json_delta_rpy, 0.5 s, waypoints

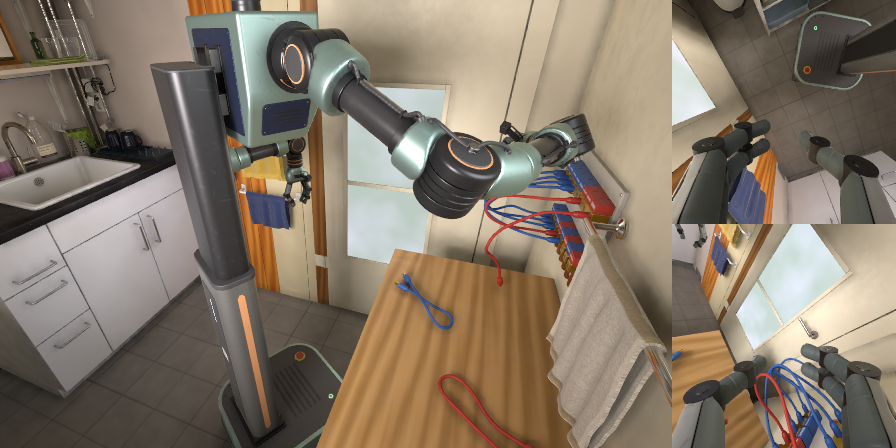R 528 -369 1223, 45 76 -47, 75 -4 66, 37, tips 0 -27 145, 12 26 146, -12 26 146. L 279 257 929, 0 0 -100, -99 -10 0, 29, tips 0 24 146, 12 -23 147, -12 -23 146. Base. Camera -301 -796 1523, 50 70 -51, 80 -59 -2

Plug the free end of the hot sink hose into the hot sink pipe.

{"right": {"position": {"x": 0.4, "y": -0.3, "z": -0.3}, "thumb": {"thumb_x": 0.0, "thumb_y": 0.2, "thumb_z": 0.0}, "index": {"index_x": 0.0, "index_y": 0.4, "index_z": 0.0}, "middle": {"middle_x": 0.0, "middle_y": -0.1, "middle_z": 0.1}}, "left": {"position": {"x": 0.2, "y": -0.3, "z": 0.0}, "thumb": {"thumb_x": 0.0, "thumb_y": 0.0, "thumb_z": 0.1}, "index": {"index_x": 0.0, "index_y": -0.4, "index_z": 0.1}, "middle": {"middle_x": 0.0, "middle_y": 0.2, "middle_z": -0.1}}, "base": {"forward": -2.3, "left": 10.2, "turn_left": -8.5}}
